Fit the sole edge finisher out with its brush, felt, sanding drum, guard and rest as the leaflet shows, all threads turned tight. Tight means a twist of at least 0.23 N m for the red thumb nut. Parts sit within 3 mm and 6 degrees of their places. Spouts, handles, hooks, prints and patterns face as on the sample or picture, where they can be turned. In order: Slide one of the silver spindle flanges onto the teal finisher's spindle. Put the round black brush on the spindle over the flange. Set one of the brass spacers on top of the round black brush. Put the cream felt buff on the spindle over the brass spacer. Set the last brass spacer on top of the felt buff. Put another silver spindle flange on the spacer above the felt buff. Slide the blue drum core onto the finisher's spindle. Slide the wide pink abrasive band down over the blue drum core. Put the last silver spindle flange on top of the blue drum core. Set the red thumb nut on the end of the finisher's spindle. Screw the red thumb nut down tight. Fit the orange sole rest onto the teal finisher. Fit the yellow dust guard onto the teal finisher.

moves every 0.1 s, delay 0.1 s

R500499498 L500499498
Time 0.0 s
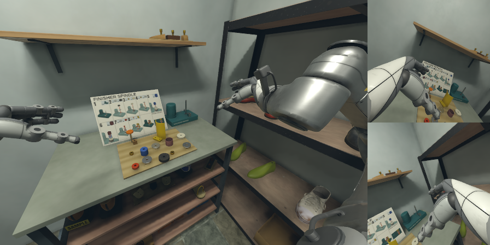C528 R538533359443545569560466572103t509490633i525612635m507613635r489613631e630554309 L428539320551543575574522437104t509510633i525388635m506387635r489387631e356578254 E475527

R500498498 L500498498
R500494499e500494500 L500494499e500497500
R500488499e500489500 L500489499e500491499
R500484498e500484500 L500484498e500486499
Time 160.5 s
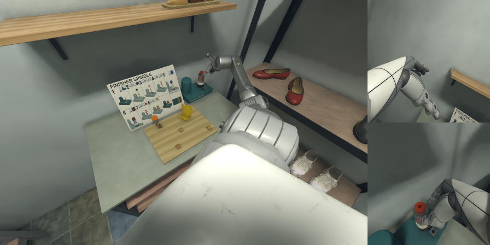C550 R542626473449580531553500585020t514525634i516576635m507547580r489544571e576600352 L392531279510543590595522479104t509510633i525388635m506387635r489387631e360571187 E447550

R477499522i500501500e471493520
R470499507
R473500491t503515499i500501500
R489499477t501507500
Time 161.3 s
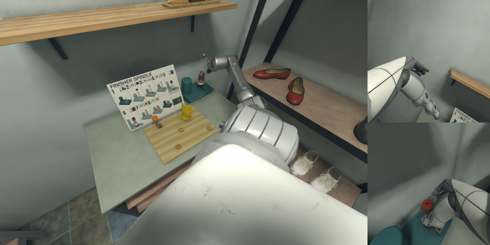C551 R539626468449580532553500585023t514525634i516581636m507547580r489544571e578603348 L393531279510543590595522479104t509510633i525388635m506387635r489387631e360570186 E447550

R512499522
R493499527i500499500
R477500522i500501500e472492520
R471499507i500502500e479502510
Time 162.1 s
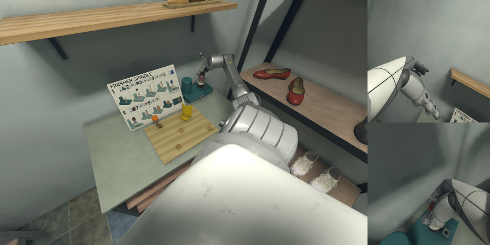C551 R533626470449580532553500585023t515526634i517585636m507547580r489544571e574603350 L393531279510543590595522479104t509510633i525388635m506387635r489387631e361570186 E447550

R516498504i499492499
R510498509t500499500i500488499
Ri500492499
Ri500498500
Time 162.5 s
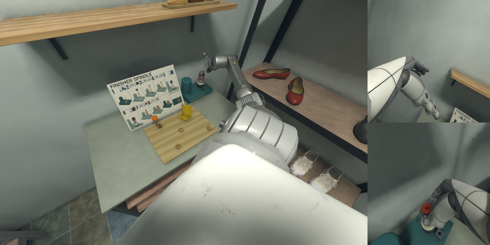C550 R537626473449580531553500585020t514525634i516576635m507547580r489544571e574601352 L393531279510543590595522479104t509510633i525388635m506387635r489387631e361570186 E447550

Ri500501500
Ri500502500
R496498491
R490499482e503510491
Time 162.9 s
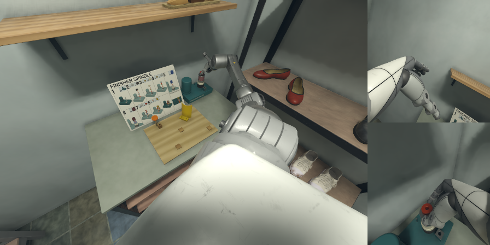C551 R536626472449580532553500585022t514524634i516579635m507547580r489544571e575601351 L393531279510543590595522479104t509510633i525388635m506387635r489387631e360570186 E447550

R501499485e506508491
R518499494i501489500e508500495
R520499508i501486499e499493505
R513499522i500491499e486488516
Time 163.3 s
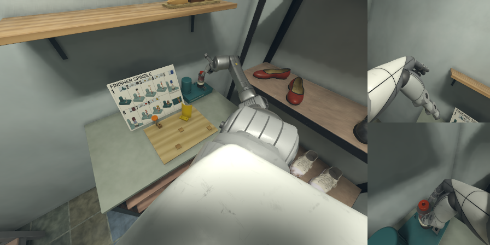C550 R540626470449580532553500585021t514524634i517577636m507547580r489544571e577602350 L393531279510543590595522479104t509510633i525388635m506387635r489387631e360570186 E447550

R497499524i500499500
R482499518i500502500
R475499505t502510499
R476500490t502514499
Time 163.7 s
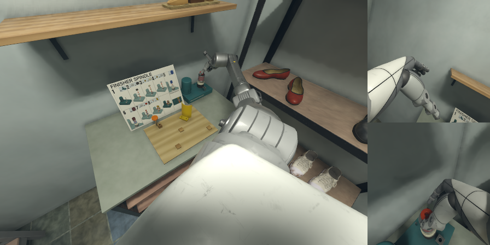C550 R535626477449580531552501585025t513520634i517576635m507547580r489544571e570599356 L393531279510543590595522479104t509510633i525388635m506387635r489387631e361570187 E447550

R489499477i499501500e509513487
R505497471t500501500e517513482
R518497479t500498500e517506485
R527498492i500490499e513498493
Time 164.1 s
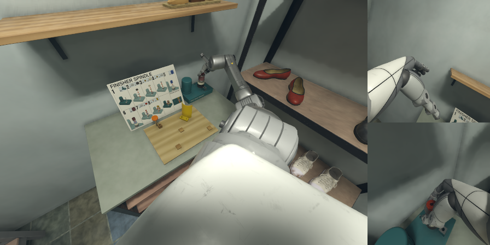C551 R535627469449580532553500585026t514526634i516589636m507547580r489544571e576603349 L393531279510543590595522479104t509510633i525388635m506387635r489387631e361570185 E447550

R523498507i501485499e501493505
R513498521i501491499e487489516
R496499525i500499500e478488520
R482500519i500502500e476492518
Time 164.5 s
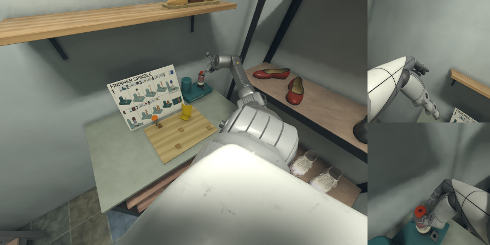C550 R540627476449580531552501585029t513515634i517574635m507547580r489544571e573599354 L392531279510543590595522479104t509510633i525388635m506387635r489387631e360570187 E447550

R475499505t502509500e484501508
R476500490t503515500e496509497
R489499477e510512487
R504498471t500502500e518511482
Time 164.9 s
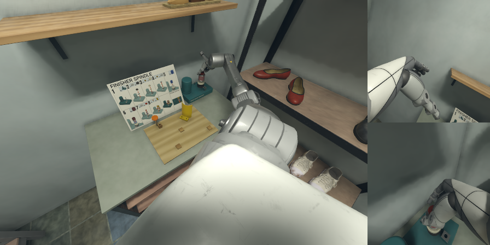C551 R532627473449580532553500585020t515526634i517577635m507547580r489544571e573601352 L393531279510543590595522479104t509510633i525388635m506387635r489387631e361570186 E447550

R512497486t500498500
R515498505
R511498509i499488499
Ri499492499
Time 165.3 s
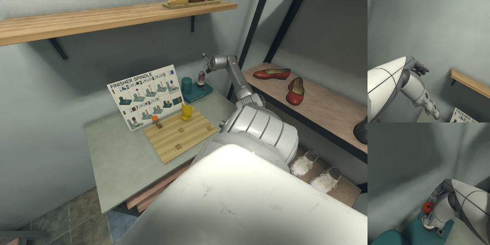C550 R536627472449580531553500585022t514524634i517578635m507547580r489544571e574601352 L393531279510543590595522479104t509510633i525388635m506387635r489387631e360570186 E447550

Ri499498500
Ri500501500
Ri500502500
hold
Re501496502
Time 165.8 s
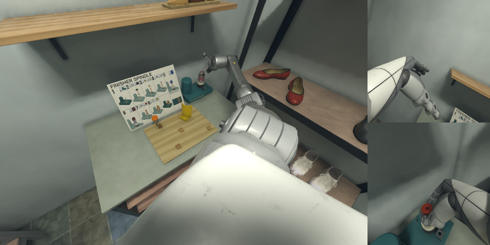C551 R537627473449580531553500585021t514524634i516577635m507547580r489544571e574601352 L393531279510543590595522479104t509510633i525388635m506387635r489387631e361570186 E447550

R500498499e510485504
Re517473506
Re517468506
Re514467507
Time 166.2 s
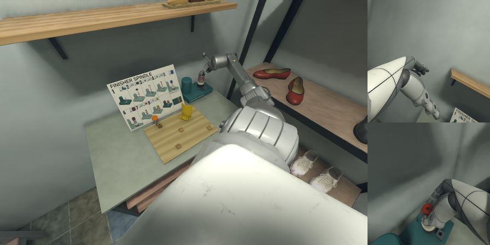C551 R536627473449580532553500585022t514524634i516577635m507547580r489544571e581591353 L393531279510543590595522479104t509510633i525388635m506387635r489387631e361570186 E447550

Re511467507
Re508467507
Re504466509
Re501468509
